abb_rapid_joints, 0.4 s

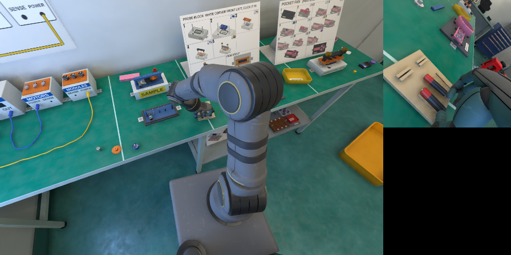R joints 7 21 25 117 -48 67 137, 415 -10 11, -1 0 -100, -1 -100 0, 14, tips 14 21 90, 14 58 91, 5 37 63. Torso joints 444. Base. Camera 7 143 602, 52 -13 -84, -23 -97 0
MoveAbsJ [7.2,21.1,24.9,117.0,-48.2,67.5,136.7], vmax, fine, tool0;
g_MoveTo 13.7;
Set_thumb [14.1,20.9,90.3];
Set_index [14.5,57.7,91.3];
Set_middle [5.0,36.7,62.7];
Set_torso [443.9];
Set_base [0.0,0.0,0.0];

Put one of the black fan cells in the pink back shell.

MoveAbsJ [6.3,23.2,24.5,114.7,-48.7,68.0,137.1], vmax, fine, tool0;
Set_thumb [14.1,20.6,90.4];
Set_middle [5.5,36.7,62.6];
